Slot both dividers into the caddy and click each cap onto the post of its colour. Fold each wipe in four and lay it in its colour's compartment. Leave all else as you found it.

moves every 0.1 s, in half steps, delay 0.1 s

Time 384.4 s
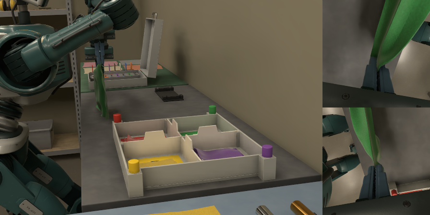C514 R445550593500600500598500519002e472505524 L436572640500600500402500481002e410521710

R539532507e509520495 L537532508
R539534507e507516496 L537532508
R537532508 L536532509
R537534508 L536534509
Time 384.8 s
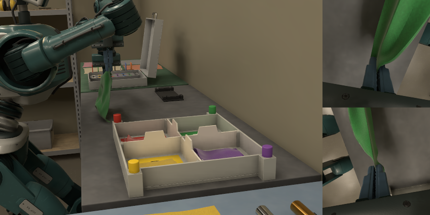C514 R453558595500600500598500519002e474509523 L444580642500600500402500481002e412525710

R539534507 L537532508
R539534507 L537534508
R540536508 L537534508
R543538509 L536536506
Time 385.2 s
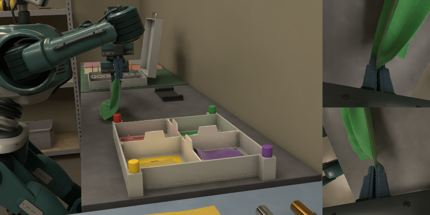C514 R462565596500600500598500519002e475515523 L452587643500600500402499481002e416528709

R545542508 L535536507
R545542508 L535536507
R543542509 L537536508e515508493
R543540509 L533534508
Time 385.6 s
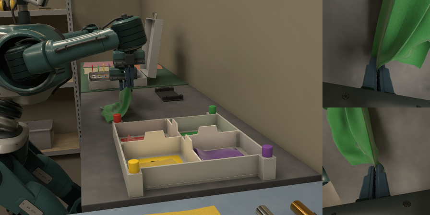C514 R471574598500600500598500519002e477521524 L460595645499600500402499481002e419531707

R540538508 L524522504
R537538508 L510510501
R536538506 L504502500
R535538507 L504502500
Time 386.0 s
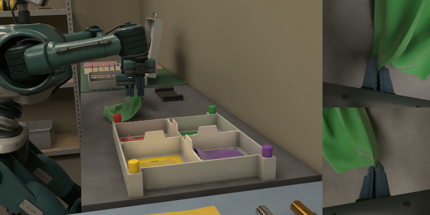C514 R480583600500600500598500519002e478526526 L464599646500600500402500481002e421532706

R536538509e502514511 L505504501
R535538507 L504504502
R536536506 L503502501
R536536506 L504502500
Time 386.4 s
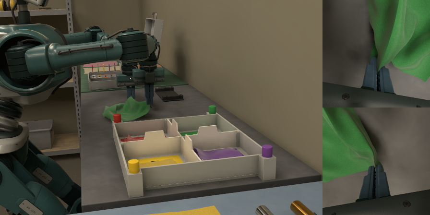C514 R488591601500600500598500519002e478530528 L465600646500600500402500481002e421532706

R535538507 L505502501
R535536507 L505504501
R526528505
R516516504 L503502501
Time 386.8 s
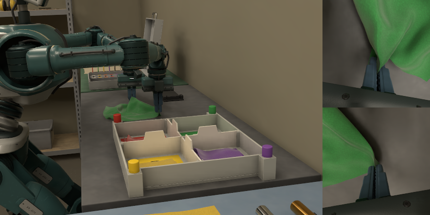C514 R495599603500600500598500519002e479535531 L466600646500600500402500481002e422533706

R514512503 L503502501
R514510501
R509508499
L498502501502500499500
